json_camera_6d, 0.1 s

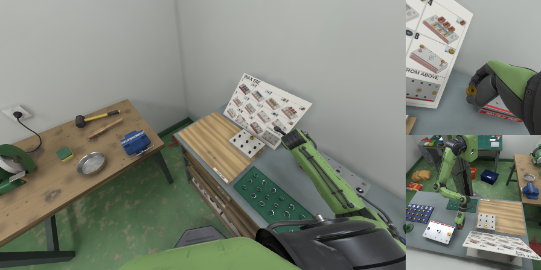R 466 53 686, 19 47 86, 90 -44 4, 21, tips 15 28 124, 23 64 125, 6 63 125, -10 43 56. Base. Camera 675, 0 -64 -77
{"arm": {"position": [0.466, 0.053, 0.686], "rotation": [-0.401, -0.765, 0.504, 0.897, -0.441, 0.043], "gripper": 0.021, "thumb": [0.015, 0.028, 0.124], "index": [0.023, 0.064, 0.125], "middle": [0.006, 0.063, 0.125], "ring": [-0.010, 0.043, 0.056]}, "base": [0.000, 0.000, 0.000]}

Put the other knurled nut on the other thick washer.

{"arm": {"position": [0.489, 0.053, 0.690], "rotation": [-0.236, -0.800, 0.551, 0.954, -0.298, -0.024], "gripper": 0.006, "thumb": [0.016, 0.043, 0.120], "index": [0.022, 0.057, 0.123], "middle": [0.006, 0.056, 0.122], "ring": [-0.010, 0.043, 0.056]}, "base": [0.000, 0.000, 0.000]}
